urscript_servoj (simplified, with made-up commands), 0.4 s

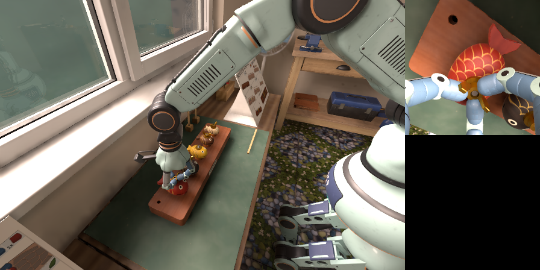R joints -21 43 83 -4 46 110, 519 211 115, 0 0 -100, 6 -100 0, 12, tips 0 -14 131, 17 5 132, -7 7 132. Torso joints 254. Base. Camera 297 513 592, 31 -72 -63, -92 -39 -1
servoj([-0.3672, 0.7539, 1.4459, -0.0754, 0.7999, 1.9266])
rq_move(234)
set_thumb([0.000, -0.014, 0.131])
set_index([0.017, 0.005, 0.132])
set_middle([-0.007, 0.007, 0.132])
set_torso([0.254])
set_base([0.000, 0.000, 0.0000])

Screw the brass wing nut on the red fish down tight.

servoj([-0.3642, 0.7601, 1.4284, -0.0736, 0.8116, 2.0359])
rq_move(255)
set_thumb([0.000, 0.000, 0.120])
set_index([-0.011, -0.007, 0.109])
set_middle([0.012, -0.007, 0.110])
set_base([0.000, 0.000, -0.0001])
